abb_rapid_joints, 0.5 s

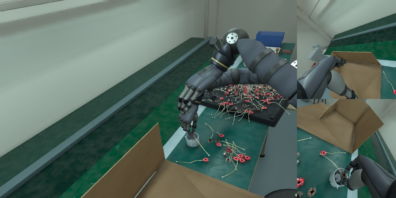R joints 51 60 -46 101 76 -70 0, 549 -291 78, -9 -1 -100, 84 54 -8, 5, tips 15 33 124, 16 61 125, 7 44 70, -10 41 63, -22 39 57. L joints 109 0 -71 61 65 -97 56, 618 -53 377, 0 0 -100, -100 0 0, 96, tips 15 12 123, 21 -106 124, 4 -106 125, -13 -107 122, -28 -104 102. Torso joints 572. Camera 870 547 765, -13 -87 -48, -97 20 -9
T_ROB_R: MoveAbsJ [51.4,59.6,-46.1,100.7,75.5,-69.9,0.1], vmax, fine, tool0;
T_ROB_R: g_MoveTo 4.6;
T_ROB_R: Set_thumb [14.9,32.9,124.2];
T_ROB_R: Set_index [15.6,61.2,125.4];
T_ROB_R: Set_middle [6.6,43.8,70.3];
T_ROB_R: Set_ring [-9.5,41.1,62.6];
T_ROB_R: Set_little [-21.7,39.4,56.6];
T_ROB_L: MoveAbsJ [108.9,0.2,-70.8,60.8,64.8,-96.9,56.0], vmax, fine, tool0;
T_ROB_L: g_MoveTo 96.0;
T_ROB_L: Set_thumb [15.1,12.0,123.1];
T_ROB_L: Set_index [21.1,-105.7,124.2];
T_ROB_L: Set_middle [4.0,-106.2,125.3];
T_ROB_L: Set_ring [-12.5,-106.9,121.5];
T_ROB_L: Set_little [-28.1,-104.4,102.2];
Set_torso [572.5];

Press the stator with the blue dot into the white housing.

T_ROB_R: MoveAbsJ [51.0,58.0,-47.2,97.7,75.8,-70.7,-1.2], vmax, fine, tool0;
T_ROB_R: g_MoveTo 1.3;
T_ROB_R: Set_thumb [15.1,35.0,124.2];
T_ROB_R: Set_index [15.7,59.1,125.3];
T_ROB_R: Set_middle [6.5,43.9,69.7];
T_ROB_R: Set_ring [-9.6,41.0,62.3];
T_ROB_R: Set_little [-20.6,39.5,55.8];
T_ROB_L: MoveAbsJ [108.9,0.2,-70.8,60.9,64.8,-97.0,56.0], vmax, fine, tool0;
